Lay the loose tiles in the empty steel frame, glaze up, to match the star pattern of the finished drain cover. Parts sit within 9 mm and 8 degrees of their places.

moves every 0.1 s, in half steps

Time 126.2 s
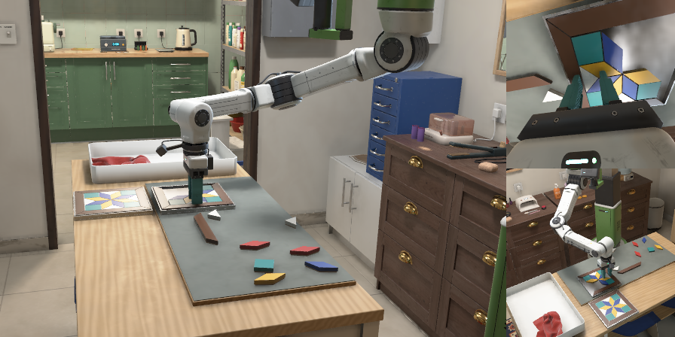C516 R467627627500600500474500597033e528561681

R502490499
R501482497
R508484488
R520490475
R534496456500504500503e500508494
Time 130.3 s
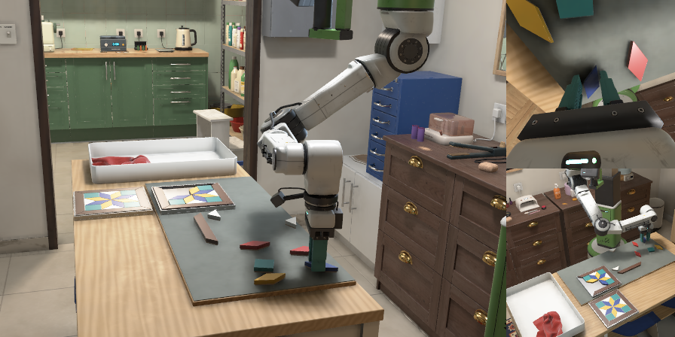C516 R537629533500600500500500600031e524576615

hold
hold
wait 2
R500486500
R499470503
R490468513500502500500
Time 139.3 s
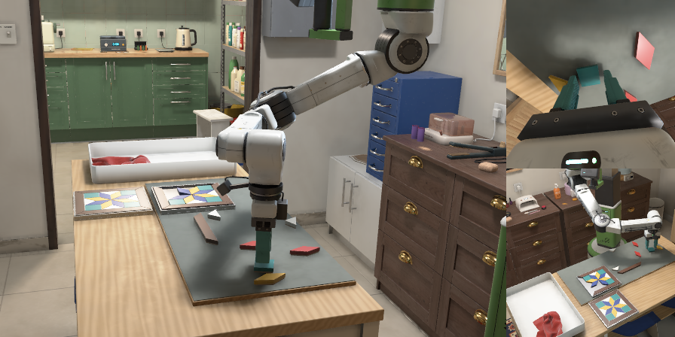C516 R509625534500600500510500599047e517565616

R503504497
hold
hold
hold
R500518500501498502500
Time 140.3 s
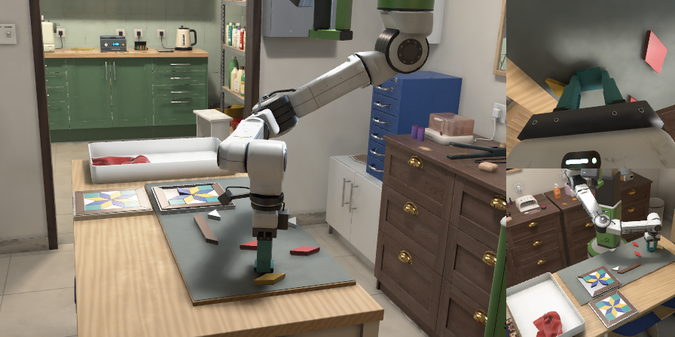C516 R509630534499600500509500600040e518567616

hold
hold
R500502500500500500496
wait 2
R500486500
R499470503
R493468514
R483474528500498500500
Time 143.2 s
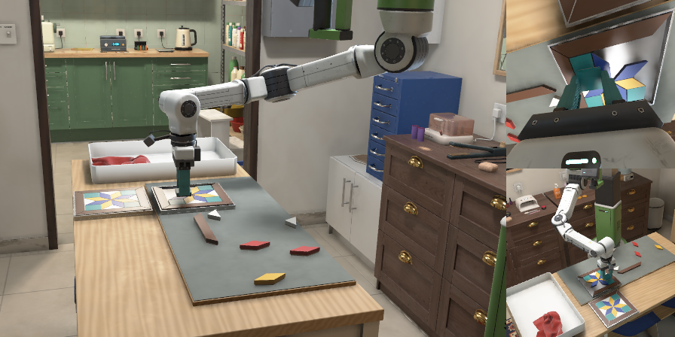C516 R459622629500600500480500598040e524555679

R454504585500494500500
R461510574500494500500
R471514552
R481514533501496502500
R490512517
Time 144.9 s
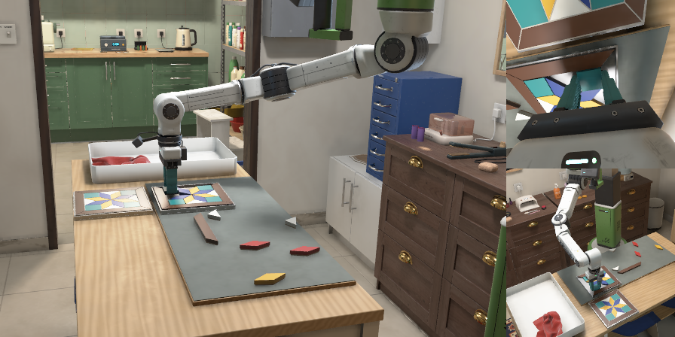C516 R448628649500600500474500597040e523555678

R500510500
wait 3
R500502500500500500510
R500502500500500500506
hold
hold
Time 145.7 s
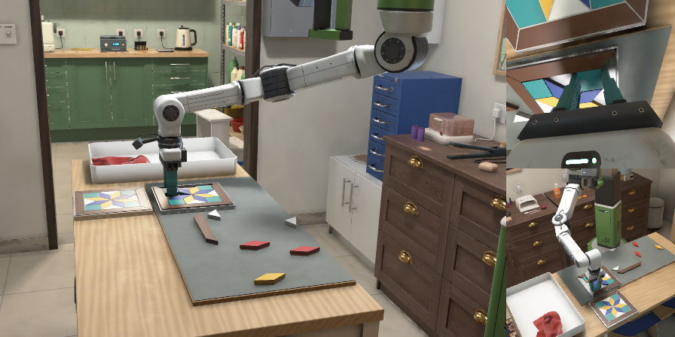C516 R448629649500600500474500597045e523556678

hold
hold
R502496499
R502484499
R503478492500500500490e500494506
R509480479
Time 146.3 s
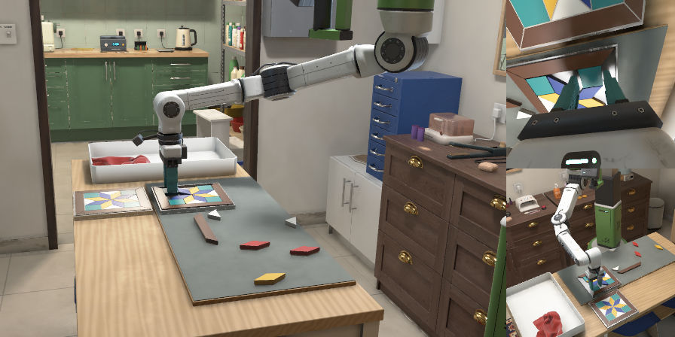C516 R448626649500600500474500597046e524555679

R522488459502502499500
R531492438502504499500
R540496422500504500500
R546498411500504500500
R550500403500504500500
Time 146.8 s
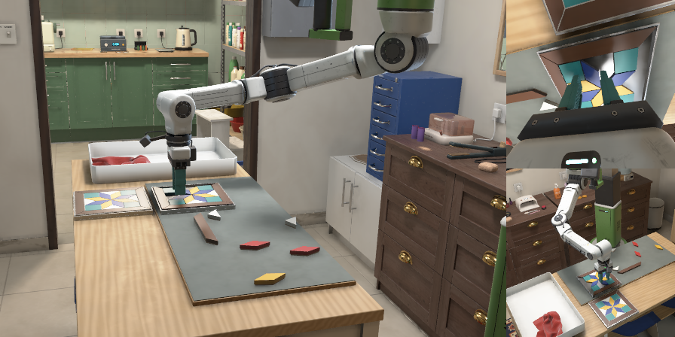C516 R456623631500600501477499597036e524556678

R551502400499504498500
R551502402499504498500
R550502403500504500500e488512464
R549502401500504500500e487514458
R551502400499504498500
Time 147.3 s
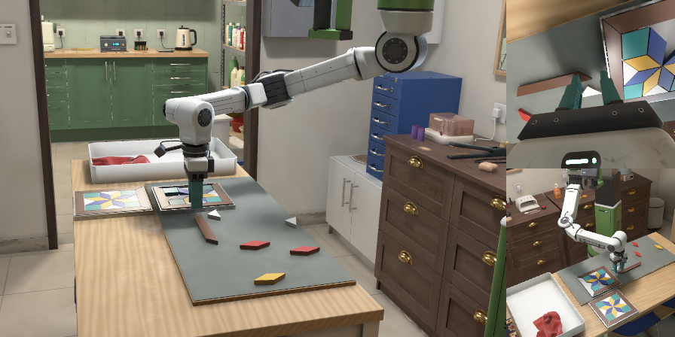C516 R470623604500600501481499598036e520560669

R550502403500504500500
R550502403500504500500
R551502402500504500500
R551502402500504500500
R550502403500504500500
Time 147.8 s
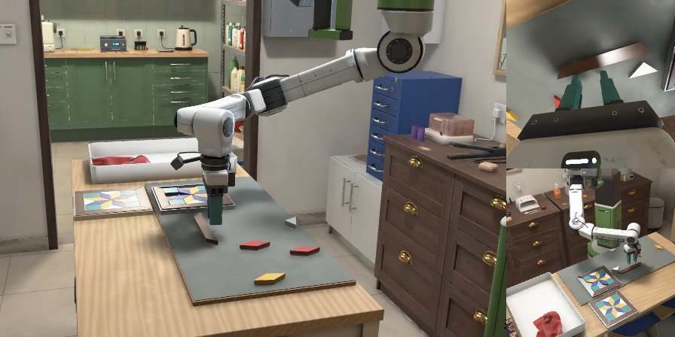C516 R483623578500600501485499599036e516561653

R549502401497504499500
R549502401497504499500e495508422
R550502403500504500500
R550502403501504502500
R550500403500504500500
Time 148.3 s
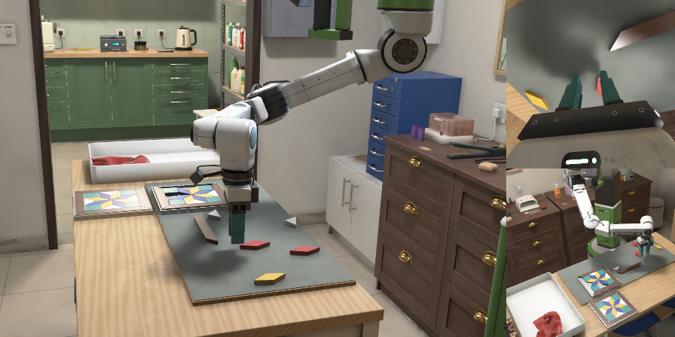C516 R496623551500600501488499599036e514563631

R550502403500504500500
R550502403498504501500
R547502408498504501500
R542506416
R534510435500502500500
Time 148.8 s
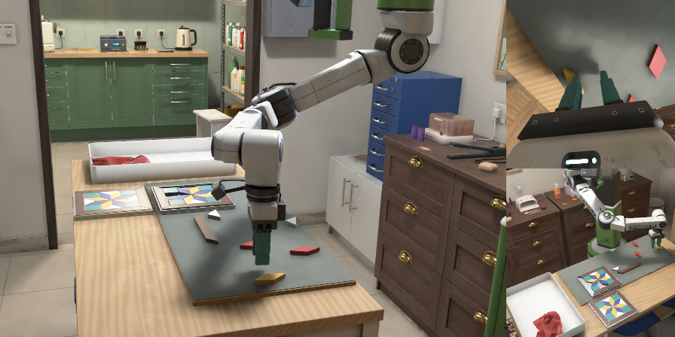C516 R508623526500600501492499600036e518561607

R523512454
R513510473498502501500
R506506487
R503504497
hold
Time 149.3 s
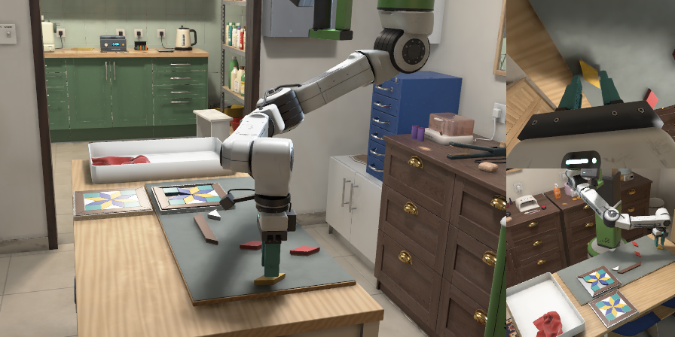C516 R512625519500600500493500600036e520561600

hold
hold
R500516500
R500526500500498500488
R500522500
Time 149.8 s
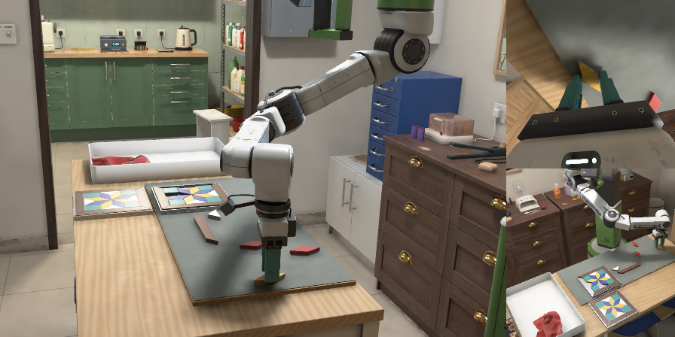C516 R512628519500600500492500600036e521562600

R500512500
hold
hold
hold
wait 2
R500486500
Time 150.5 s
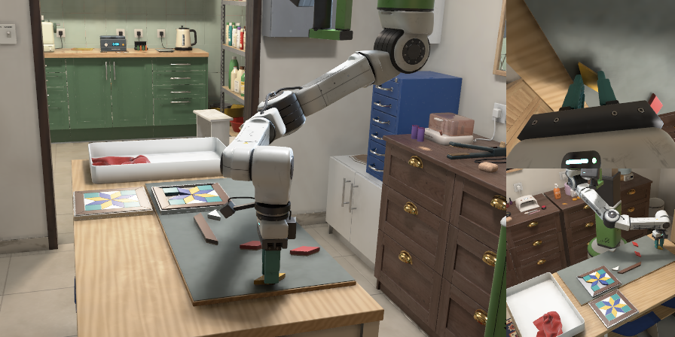C516 R512629519500600500492500600027e521562600

R499470503
R493466514500502500500
R485474532500506500500e485496532
R474484553500508500500
R464490572502510499500
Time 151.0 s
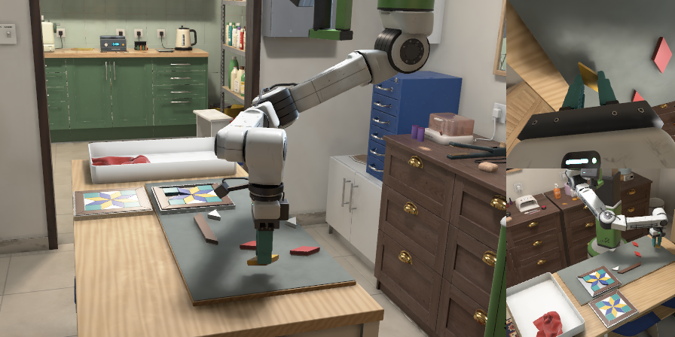C516 R508622528500600500497500600027e518561608

R458496588502512499500
R455500598500514500500
R452502601500514500500
R452502601502514499500
R451500599502514499500
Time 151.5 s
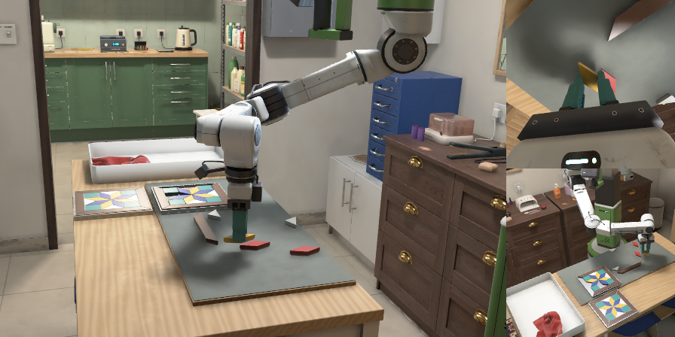C516 R496621551500600500508500600027e514563632

R449500600500514500500e504504587
R450502602500514500500e509506582
R452502601500514500500
R451502599502514499500
R451502599502514499500
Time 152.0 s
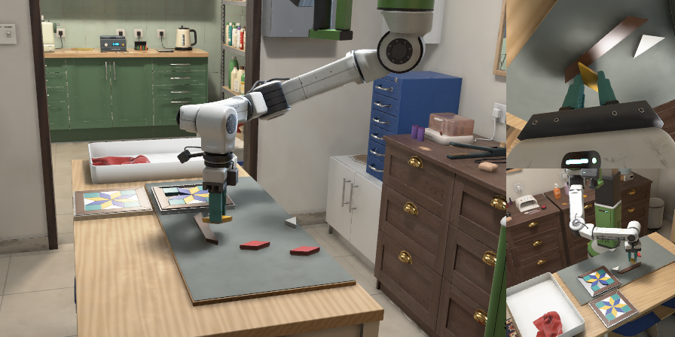C516 R482621581500600500523500597027e517564654

R452502601500514500500
R452502601500514500500
R449502600500514500500
R449502600500514500500
R452500601500514500500
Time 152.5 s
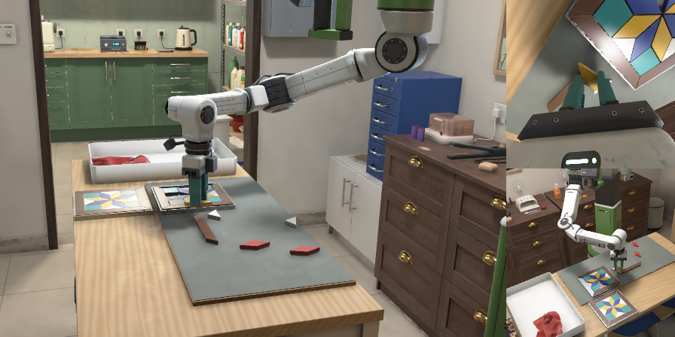C516 R470621606500600500534500594027e522562670

R452500601501514502500
R451502599501514502500e514492535
R450504597500514500500
R456506589500514500500
R462508578503512501500
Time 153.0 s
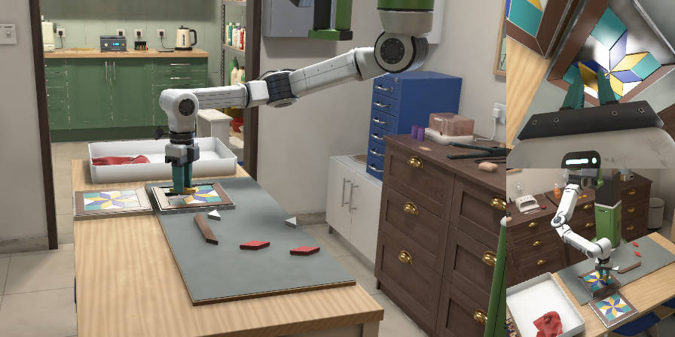C516 R458621633500600500546500589027e526560679

R473514556503508501500
R482516537
R490512519500502500500
R497506508
hold
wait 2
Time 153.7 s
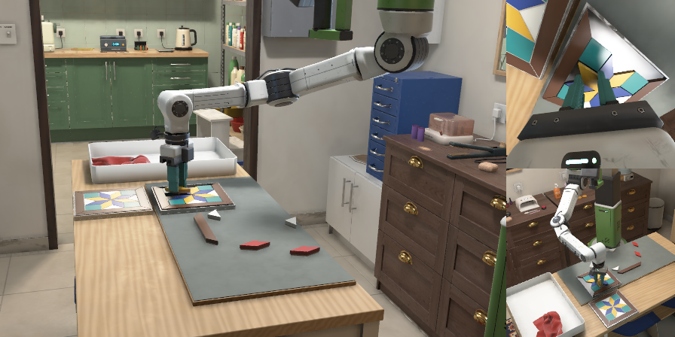C516 R454624642500600501550499587027e526559680

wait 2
R500506500498500501500
R502508499
R502510499
R500512500
R500512500
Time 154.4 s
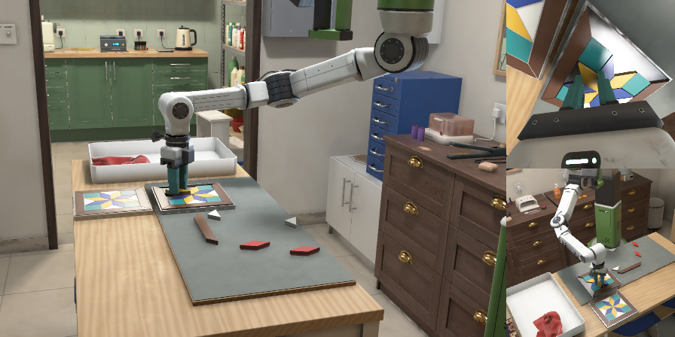C516 R454626642500600500550500587027e527560680

R500510500
hold
R500504500
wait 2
R500502500500500500510
R500502500500500500506
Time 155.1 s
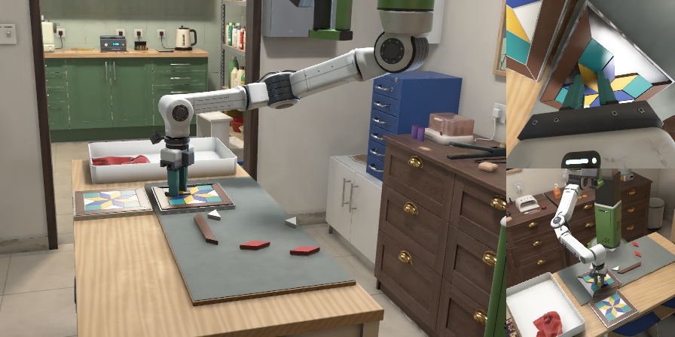C516 R454627642500600500550500587027e527560680

hold
hold
R502500499
R502490499
R501480497500502500497
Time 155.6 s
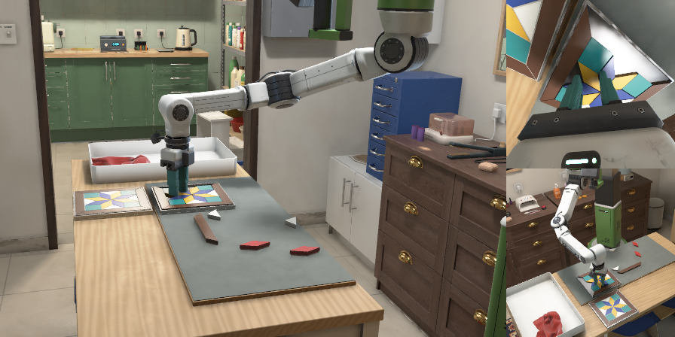C516 R454626642500600500550500587033e527560680

R505482485500506500500
R512492470500512500500
R522496446500520500500
R529498426500528500500
R534500411500534500500
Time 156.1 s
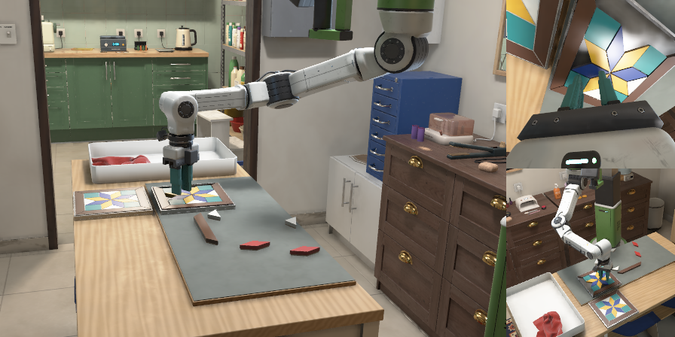C516 R457623633500600500560500580030e526561678

R537502403500538500500e489520461
R539502398500540500500
R539502398500540500500
R540502400500540500500
R538502401500538500500
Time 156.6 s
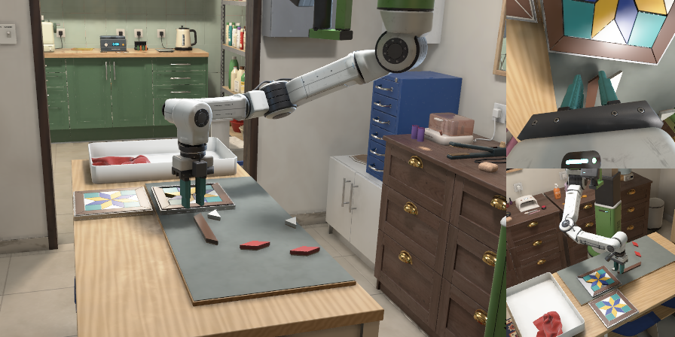C516 R468623604499600500586501551030e522566666

R537506408499534498500
R532508423499530498500
R523510444500524500500
R515512462500516500500
R507510480
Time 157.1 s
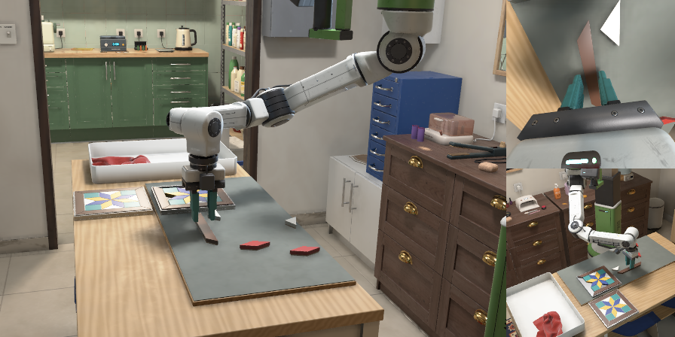C516 R474625586500600500596500529030e520569655

R501506493500502500500
hold
hold
hold
R500514500
R500524500498500501489
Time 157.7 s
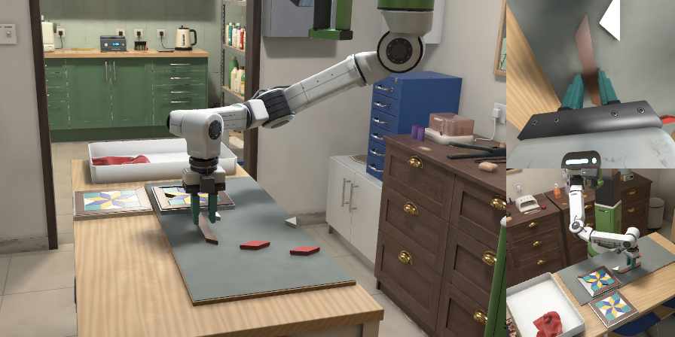C516 R475626584500600500596500527030e520569654

R502522499
R503512501
hold
hold
hold
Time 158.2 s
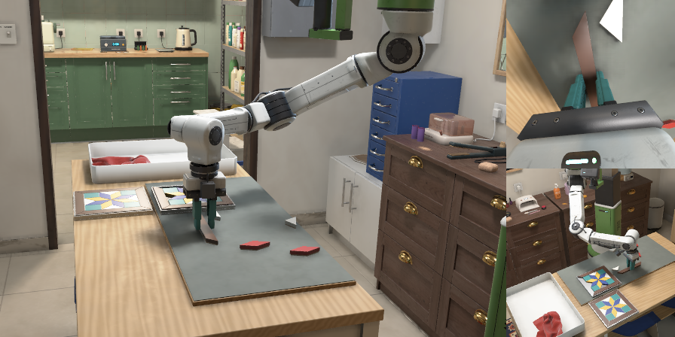C516 R475629584500600499596500527023e521571654

hold
hold
R500486500
R499470503
R497466514500492500500
R493474531502482499500
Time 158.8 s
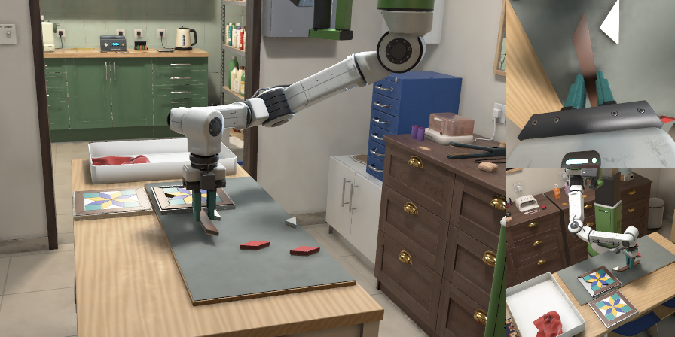C516 R475624586500600499596500529023e520569655

R487482553500470500500
R482488569500458500500
R480494585500450500500
R479498592500446500500e518486562
R476500598500444500500e520486561
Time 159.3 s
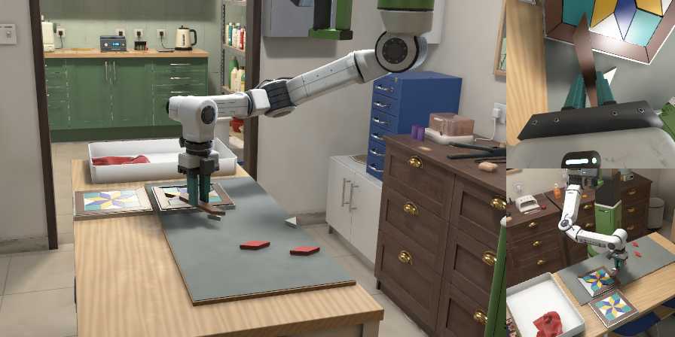C516 R470621605500600500577500564023e523565669

R476500598500442500500
R476500598502442499500
R476502598502444499500
R476500596500444500500
R478502597500442500500
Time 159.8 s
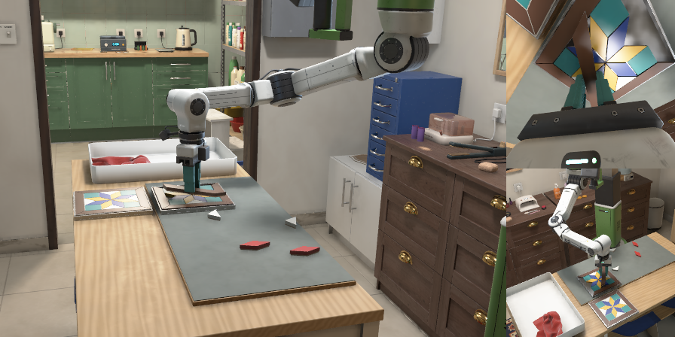C516 R464621634500600500529500596023e528560683

R476500598500442500500
R478502595500444500500
R478506586499448503500
R482510574501454502500
R487514555500466500500
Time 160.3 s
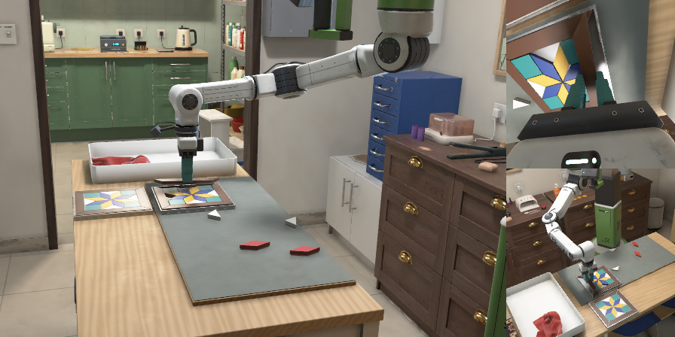C516 R459622656500600500485500599023e533555692

R493514535500478500500
R497512519
R499506507500496500500
hold
hold
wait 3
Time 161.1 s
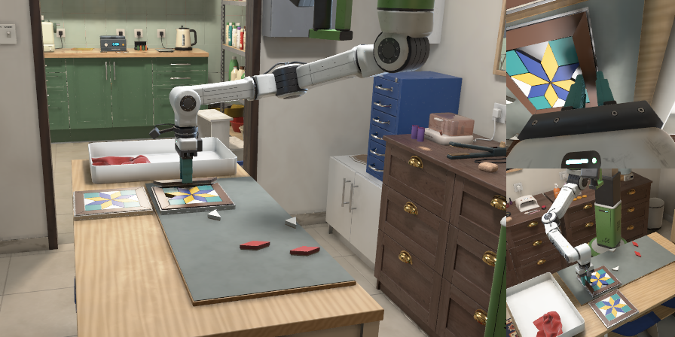C516 R458624661500600500474500597023e533555692

R500504500
R500508500
R500512500
R500514500
R500514500
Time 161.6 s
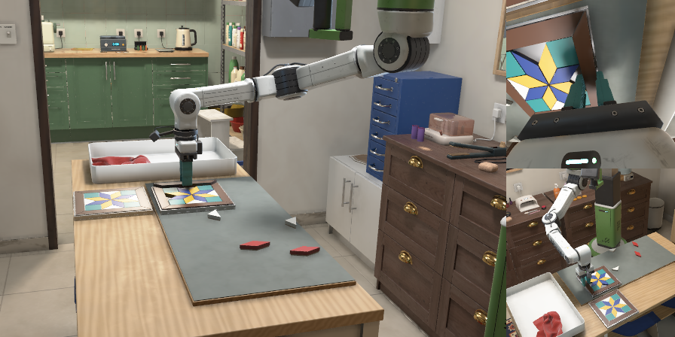C516 R458626661500600500475500597023e533556692

R500512500
R500508500
R499506498
hold
R502502499
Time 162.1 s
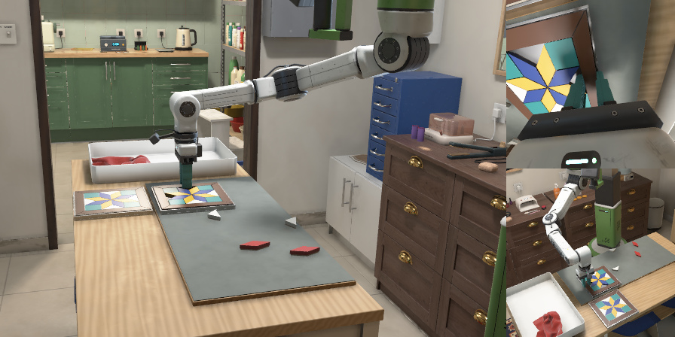C516 R458628661500600500474500597023e533557691

hold
hold
R500502500502500499510
R500502500502500499506
hold
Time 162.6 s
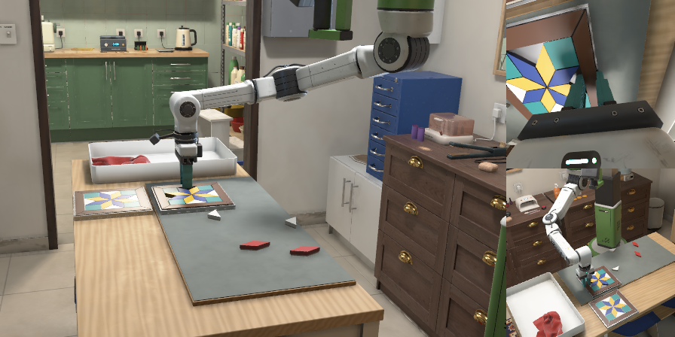C516 R458628661500600501475500597023e533557691

hold
R500498500
R500490500
R501480497498498501506
R513482489498494501500
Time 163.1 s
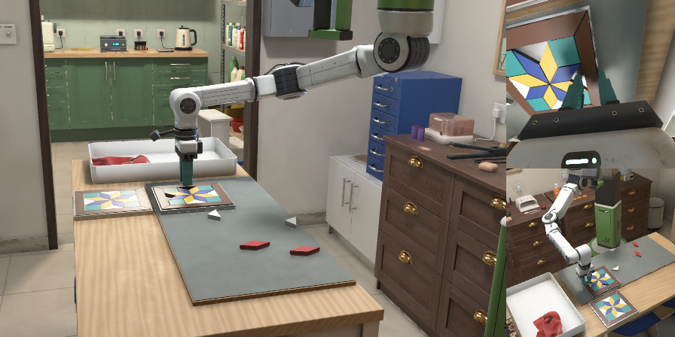C516 R458626661500600500474500597029e533556692

R526488479500488500500e514502514
R544494463502478499500
R559496448500472500500
R572498437500466500500
R578500432500462500500
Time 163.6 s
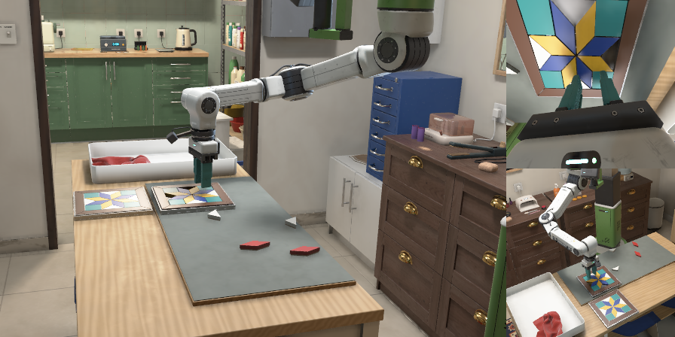C516 R470623649499600500454499589035e538557696

R579502428499460498500
R581502427499460498500
R581502429500460500500
R581502429500460500500e498508494
R581502429499460498500e493510488
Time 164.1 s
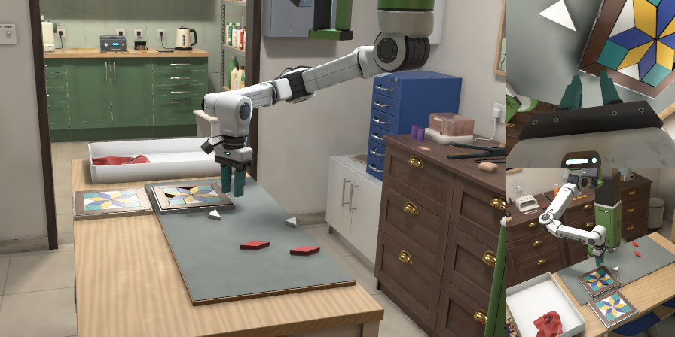C516 R492623630499600500425499566035e540559697

R581504429499460498500e486506482
R581502427499460498500e480502476
R581502427499460498500e475504469
R581502429500460500500e471506464
R580502430500460500500e468508457
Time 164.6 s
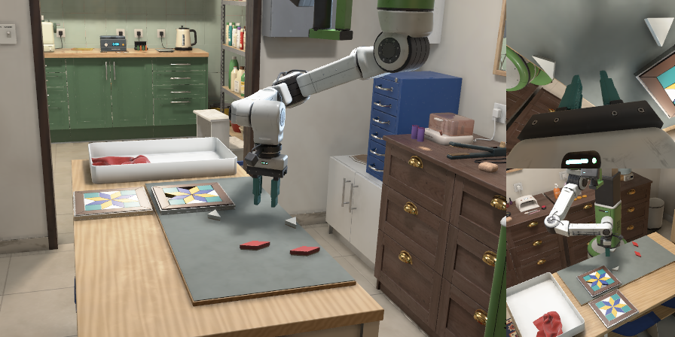C516 R514623610499600500406499533035e535561690

R572504437499464498500
R562508445499470498500
R545512461500478500500
R530512473500486500500
R516510485500492500500
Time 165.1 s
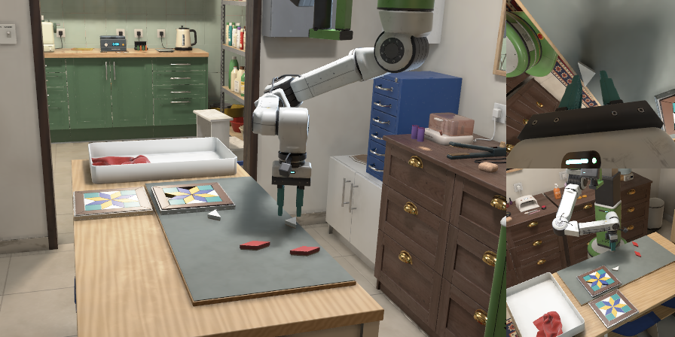C516 R528625597499600500400499508035e528564680

R506506493
hold
hold
hold
R502514499499500498500
R502524499499500498488
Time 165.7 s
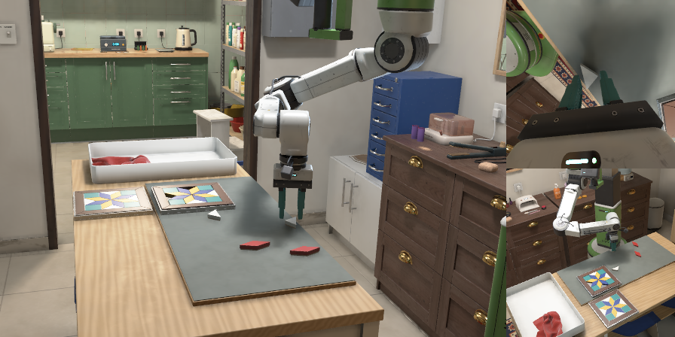C516 R529627596500600500400500507035e528565679

R500522500
R500512500
R500506500
hold
hold
